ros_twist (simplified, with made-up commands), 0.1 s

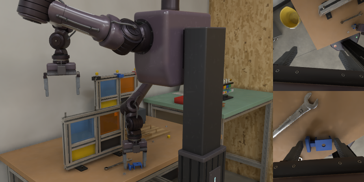R 251 6 738, 0 0 -100, -52 -85 0, 82. L 362 306 1116, 0 0 -100, -50 -87 0, 110. Base. Camera -680 927 1344, 69 -70 -19, -71 -70 -1

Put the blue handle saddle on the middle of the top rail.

right_twist: {linear: {x: -0.002, y: 0.004, z: 0.002}, angular: {x: 0.00, y: 0.00, z: 0.00}}
right_gripper: {position: 0.042}
left_twist: {linear: {x: 0.000, y: 0.000, z: 0.000}, angular: {x: 0.00, y: 0.00, z: 0.00}}
left_gripper: {position: 0.110}
cmd_vel: {linear: {x: 0.000, y: 0.000}, angular: {z: 0.00}}
